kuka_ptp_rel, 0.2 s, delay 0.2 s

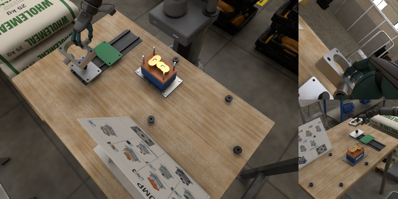R joints 26 20 26 89 -5 24 -5, 621 -14 1021, 20 1 -98, 98 6 20, 34, tips 13 17 104, 22 63 105, 4 63 106. Torso joints 487. Base. Camera 825 564 1603, -30 -32 -90, -70 72 -2

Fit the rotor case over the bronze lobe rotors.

PTP_REL {A1 -6.08, A2 -5.64, A3 -2.22, A4 6.63, A5 -7.31, A6 -1.67, A7 11.74}
GRIP(18.5)
